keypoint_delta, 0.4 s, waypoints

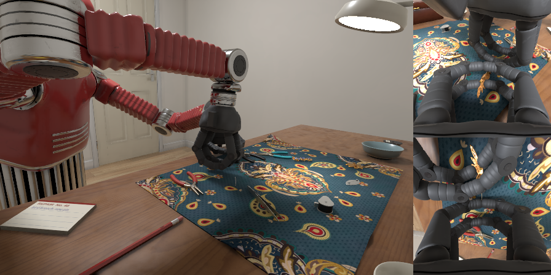R 25 206 507, -8 99 -9, 88 3 -48, 0, tips 18 -5 132, 18 6 133, -18 5 132, -18 -5 131. L 56 201 556, 9 41 -91, -100 1 -9, 0, tips 18 6 131, 18 -5 132, -18 -11 131, -18 11 131. Camera 222, 1 25 97, 100 -2 0

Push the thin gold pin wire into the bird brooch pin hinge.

R502503506500499496500499497t500518485i500472477m500474479r500526479 L500501500t500491494i500514491m500512493r500488493
